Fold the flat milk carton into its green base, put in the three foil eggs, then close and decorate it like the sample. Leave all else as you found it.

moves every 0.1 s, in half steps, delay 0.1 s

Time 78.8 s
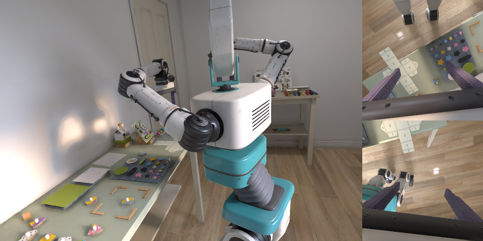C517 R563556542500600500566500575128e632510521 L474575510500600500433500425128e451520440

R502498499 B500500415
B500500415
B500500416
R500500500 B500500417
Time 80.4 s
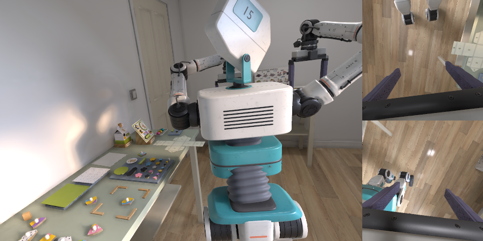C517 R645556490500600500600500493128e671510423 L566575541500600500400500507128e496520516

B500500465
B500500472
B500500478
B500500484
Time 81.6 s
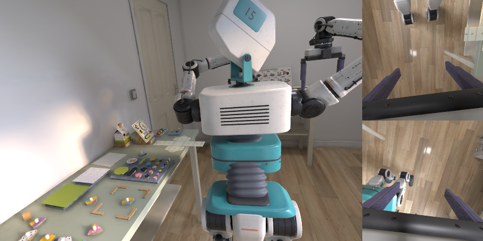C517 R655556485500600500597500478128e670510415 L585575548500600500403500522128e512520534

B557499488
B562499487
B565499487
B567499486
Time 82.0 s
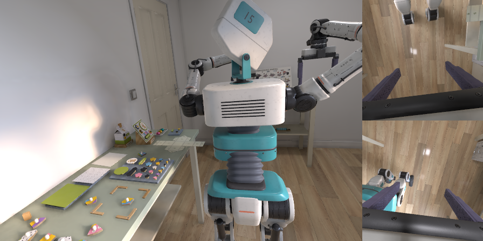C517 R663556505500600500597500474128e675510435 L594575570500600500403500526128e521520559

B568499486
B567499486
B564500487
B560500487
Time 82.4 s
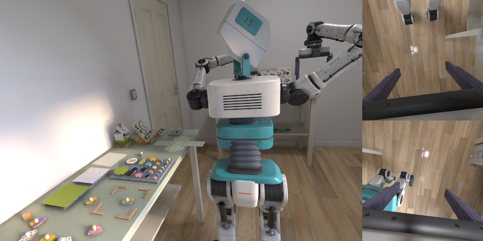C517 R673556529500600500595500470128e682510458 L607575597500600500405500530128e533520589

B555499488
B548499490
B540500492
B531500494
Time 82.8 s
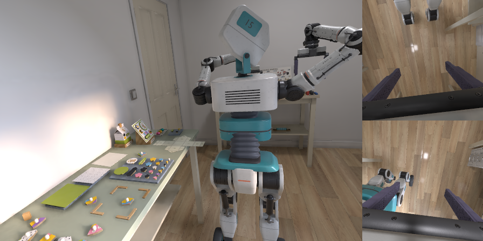C517 R682556549500600500594500467128e689510477 L619576619500600500406500533128e545521613

B522500496
B512500497
B504500500
B500500505
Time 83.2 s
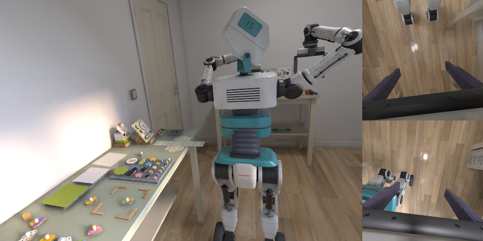C517 R686556557500600500594500465128e691510485 L624576628500600500406500535128e549521623

B500500510
B502500516
B503500522
L498500501 B504500528
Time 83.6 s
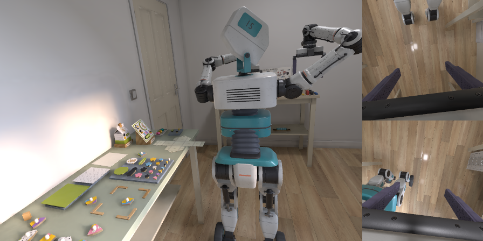C517 R685556560500600500595500468128e693510489 L621575629500600500405500532128e547521623

B504500533
B504500538
R499500503 B505500543
B506500548
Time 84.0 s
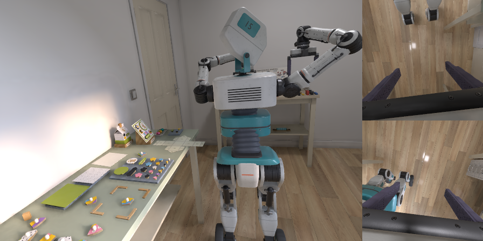C517 R681556572500600500597500477128e696510501 L611575634500600500403500523128e538520621

B506500552
B506501557
B506501561
L498500501 B507501565
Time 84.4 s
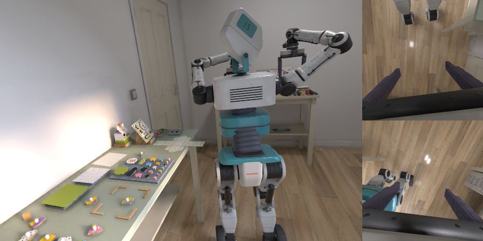C517 R674556590500600500600500493128e699510523 L594575640500600500400500507128e524520615

B507500569
B508500573
L499500498 B508500575
B509501577
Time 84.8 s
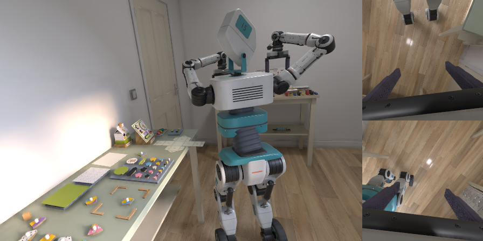C517 R659556611500600500599500514128e698510551 L571575644500600500401500486128e508521605

B509501580
B509501582
B509501583
L500500500 B509501584
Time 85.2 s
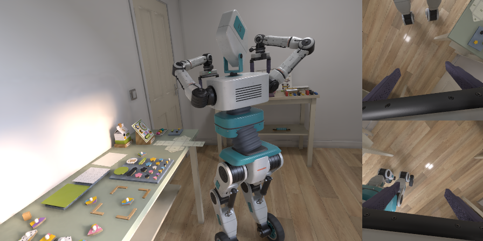C517 R637556632500600500593500537128e690510582 L544575642500600500407500463128e492520589

R498500501 B509500585
B509500586
B509501586
B509501585
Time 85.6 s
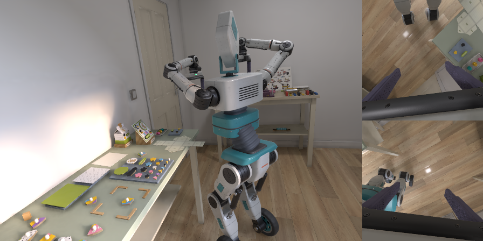C517 R609556647500600500580500560128e673510613 L516575633500600500420500440128e480521569

B509501584
B509501583
B509501581
B508500579
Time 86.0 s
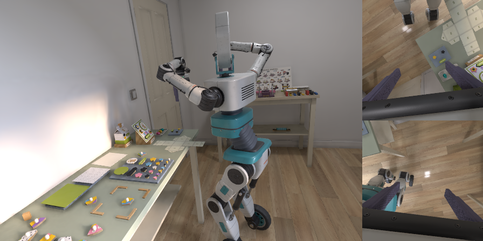C517 R579556654500600500562500578128e648510638 L492575617500600500438500422128e473521545

B508500577
B508501575
B508501572
B507500568
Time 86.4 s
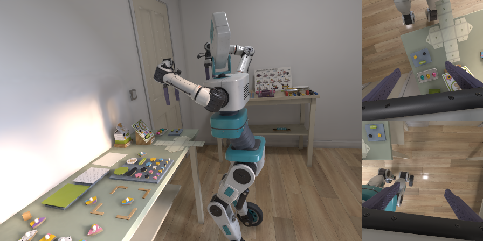C517 R550556654500600500542500591128e622510654 L474575598500600500458500409128e473521524

B507500564
R503500501 B507500560
B506501556
B505501552
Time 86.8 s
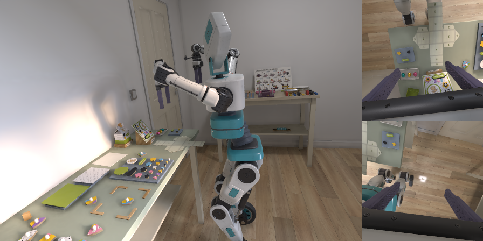C517 R526556649500600500523500597128e596510663 L463575579500600500477500403128e476521506

B505500547
R503500501 B505500542
B504500537
L501500502 B503500532
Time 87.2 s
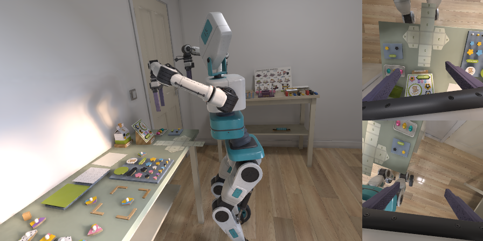C517 R510556642500600500509500600128e577510666 L457575563500600500491500400128e481521493

B503500526
B503500520
B502500515
R501500502 B501500510
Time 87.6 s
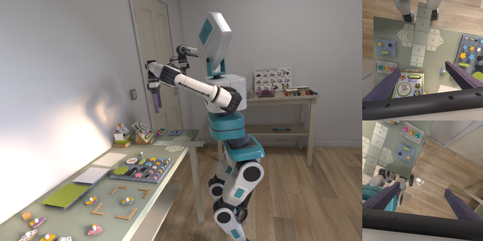C517 R501556637500600500501500600128e566510667 L455575554500600500499500400128e484521486

hold
hold
R500500500
hold
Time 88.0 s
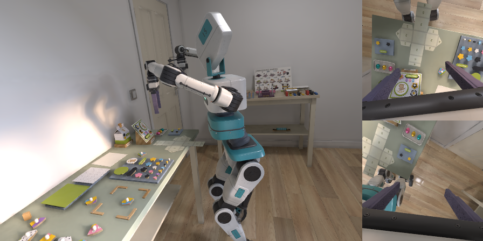C517 R499556636500600500499500600128e564510667 L455575553500600500501500400128e485521485

hold
hold
L500502500500496500500
L500504500500492500500
L500506500500486500500
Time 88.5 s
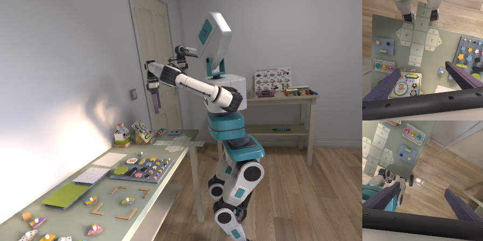C517 R499556636500600500499500600128e564510667 L455576553500600500503500400128e485521485

L499510503500480500500
L499512503500476500500e495508503
L499514503500470500500e494510501
L499516503498464501500e496508500
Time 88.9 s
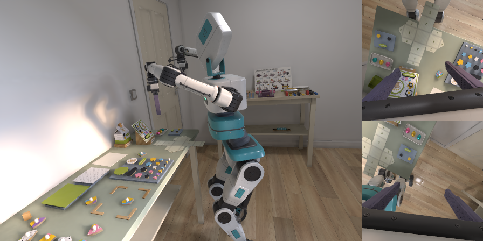C517 R499556636500600500499500600128e564510667 L455578553500600500519500402128e485521485

L500520504498458501500e496508502
L503522505500454500500e496510500
L500524504500452500500e496512500
L499524503500448500500e494512501
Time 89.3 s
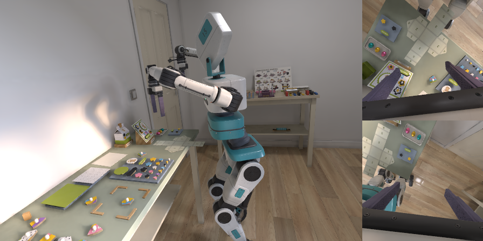C517 R499556636500600500499500600128e564510667 L455582554500600499549500413128e484523486

L503526505500444500500e494512501
L503528505501440502500e494510501
L503528505499438503500e494514501
L503528505500436500500e492516502
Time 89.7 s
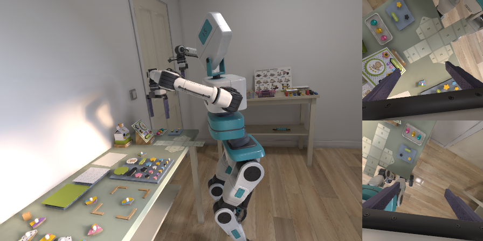C517 R499556636500600500499500600128e564510667 L455588555499600499581500442128e483526486

L504530507500434500500e493516504
L504532507501434502500e495512503
L506532508501434502500e494514501
L506528506501434502500e494516501
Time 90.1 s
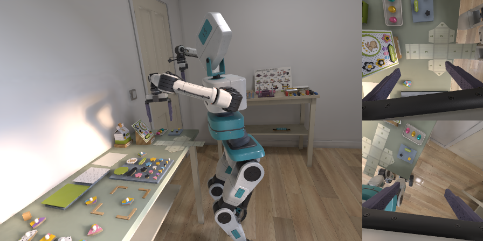C517 R499556636500600500499500600128e564510667 L456595556499600499599500488128e481529486

L506528506500434500500e495516503
L508530507500436500500e495514503
L508528507501438502500e494514501
L508526507501440502500e496514500
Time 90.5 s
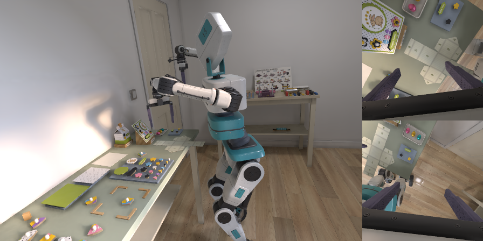C517 R499556636500600500499500600128e564510667 L457601558499600498593501536128e480532487

L507524505502442499500e496514500
L507524505502446499500e496512500
L507522505501450502500e496510502
L507520505500454500500e498508501
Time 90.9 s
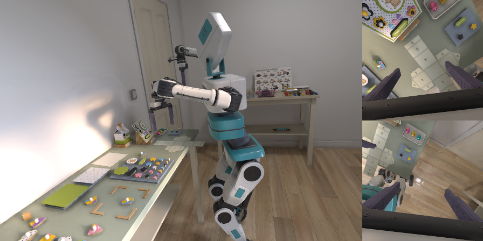C517 R499556636500600500499500600128e564510667 L459607559500600499570501571128e479535487

L507518505502460499500e497510499
L506516503502464499500e497508499
L505512502500468500500e498506501
L504510503500474500500e498508501
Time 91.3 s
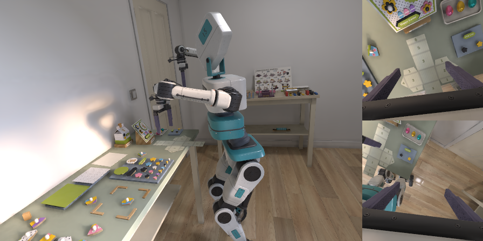C517 R499556636500600500499500600128e564510667 L461610560500600500546500589128e478537487

L504510503500480500500e498506501
L504506503500486500500e498504501
L501504502500490500500
hold
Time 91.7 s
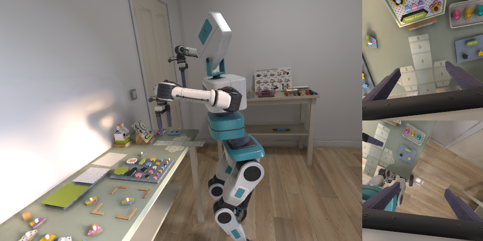C517 R499556636500600500499500600128e564510667 L461612561500600500533500594128e478538488

L500500500
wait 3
R498500501
R497500504496502502500
R492500511493506504500
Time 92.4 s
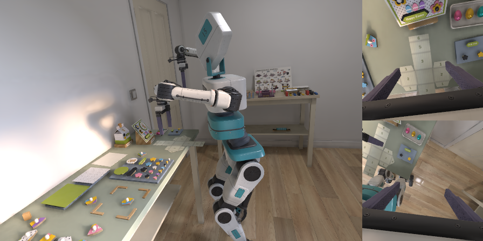C517 R499556636500600500499500600128e564510667 L461612561500600500532500595128e478538488

R487500518489510506500
R481502524485512506500
R478506530480516506500
R471510536477518508500
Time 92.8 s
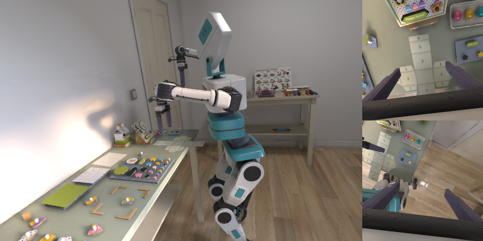C517 R496556639496600492505508600128e564515671 L461612561500600500532500595128e478538488

R467514540473520510500e503554530
R463522545471522509500e498562530
R457532546469524505500e486570533
R449542545467524502500e474578532
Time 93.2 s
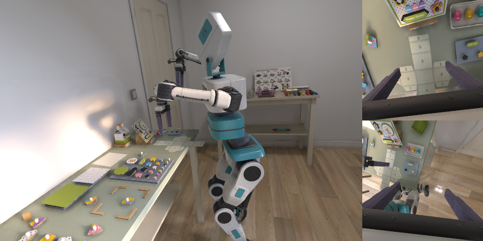C517 R489559648488595473519529594128e564527678 L461612561500600500532500595128e478538488

R442554540468522499500e466584530
R437566531469520496500e454584525
R429576520468518492500e446582518
R423586505471516488500e433578511
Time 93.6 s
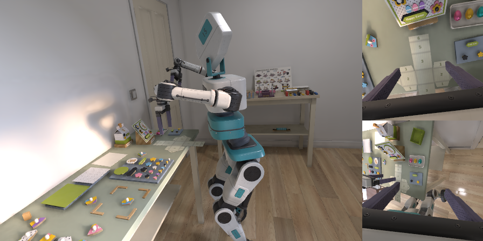C517 R477570657482586452534551579128e557545684 L461612561500600500532500595128e478538488

R417592490476512485500e422578503
R414594471482508483500e410570494
R413592456486504482500e405550483
R414586442494502480500e399540472
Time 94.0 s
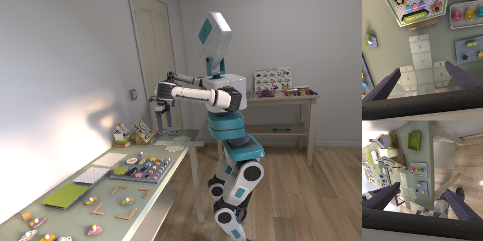C517 R459590655486576437547561564128e539562684 L461612561500600500532500595128e478538488

R417582433500500479500e399526463
R421574429508498482500e395510456
R426562431517496484500e400500449
R433552434522494486500e405490442
